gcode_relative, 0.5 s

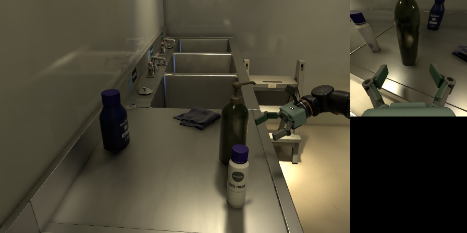R 501 -313 992, 87 36 -34, 38 -92 0, 95. Base. Camera 690 551 1465, 10 -89 -45, -99 -10 -2

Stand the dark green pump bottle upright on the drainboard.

G91 G1 X0.5 Y-0.6 Z-0.6
